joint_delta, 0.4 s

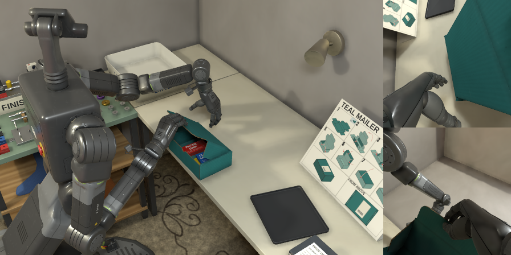R joints -15 2 -28 124 19 0 -31, 400 4 951, 88 35 -33, 27 20 94, 0, tips 16 48 122, 20 61 124, 3 56 124, -12 54 121, -28 58 110. L joints 61 8 -43 65 40 -98 -28, 560 100 862, -15 47 -87, -45 75 48, 94, tips 15 8 124, 21 -101 125, 4 -101 125, -12 -102 122, -28 -101 104. Torso joints 285. Base. Camera -191 -1135 1894, 39 69 -60, 86 -51 -2

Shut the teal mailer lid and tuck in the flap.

R501500500498501502501500t499523488i500482492m502488494r500498499l500500500 L572406430326562541545499t500500500i500501500m500500500r500501500l500500500 B500500500
